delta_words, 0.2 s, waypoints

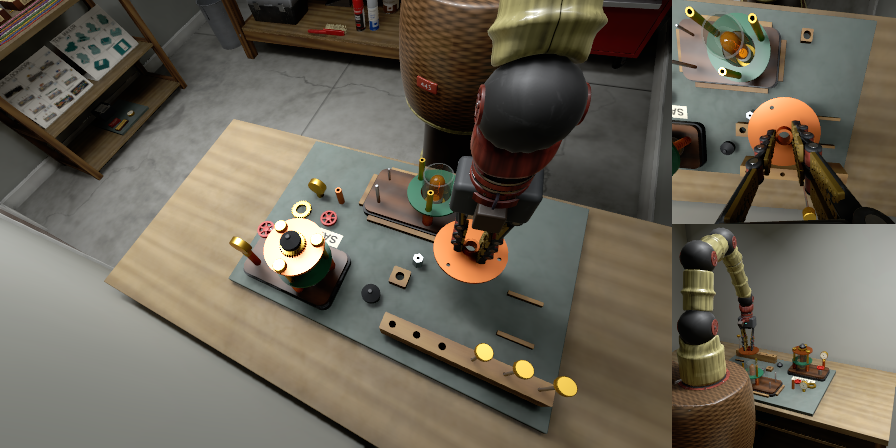R 128 497 228, 0 100 0, 95 0 -32, 24. Base. Camera 668, -16 85 50, 98 19 0

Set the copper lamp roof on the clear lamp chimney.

R left 7 up 19 away 41 ccw 9 close 10 B500500500
